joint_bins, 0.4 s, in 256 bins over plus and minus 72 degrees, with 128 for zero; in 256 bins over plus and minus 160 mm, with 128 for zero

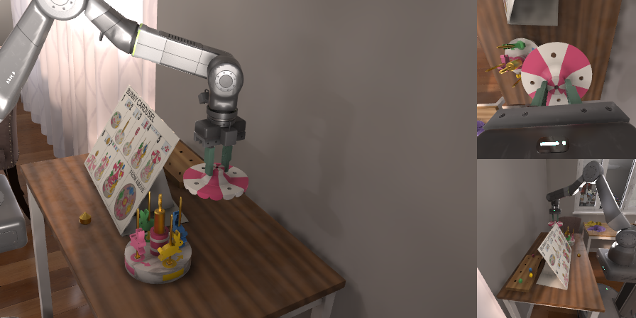R joints 29 44 59 0 76 60, 560 -349 1044, 0 0 -100, 100 3 0, 34. Torso joints 478. Base. Camera 10 -1172 1570, 53 72 -45, 83 -55 10

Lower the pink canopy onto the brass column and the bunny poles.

135 108 156 128 121 120 55 128 128 128 128
